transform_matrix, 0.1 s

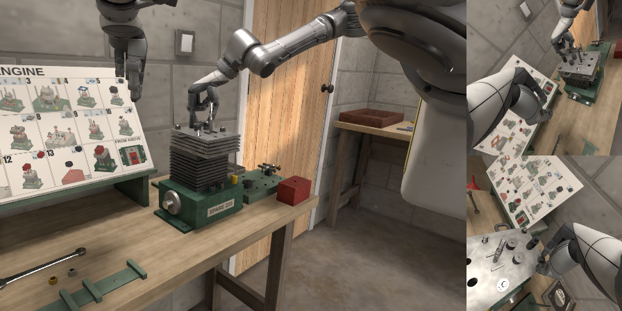R 695 -71 255, 0 -2 -100, 85 53 -1, 9, tips 16 33 134, 16 69 136, 7 47 76, -11 44 69. L 595 194 352, 0 0 -100, -81 58 0, 11, tips 15 -31 134, 16 -70 136, 7 -47 80, -11 -44 71. Base. Camera 43 511 422, 64 -71 -29, -73 -68 6
right matrix: -0.533 0.846 -0.004 0.695 0.846 0.533 -0.018 -0.071 -0.013 -0.013 -1.000 0.255; gripper: 0.009; thumb: 0.016 0.033 0.134; index: 0.016 0.069 0.136; middle: 0.007 0.047 0.076; ring: -0.011 0.044 0.069
left matrix: -0.582 -0.813 -0.004 0.595 -0.813 0.582 -0.001 0.194 0.003 0.003 -1.000 0.352; gripper: 0.011; thumb: 0.015 -0.031 0.134; index: 0.016 -0.070 0.136; middle: 0.007 -0.047 0.080; ring: -0.011 -0.044 0.071
base: 0.000 0.000 0.000

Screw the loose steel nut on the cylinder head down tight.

right matrix: -0.780 0.625 -0.002 0.697 0.625 0.780 -0.001 -0.072 0.000 -0.002 -1.000 0.256; index: 0.016 0.068 0.135; middle: 0.007 0.047 0.078; ring: -0.011 0.043 0.071
left index: 0.016 -0.071 0.136
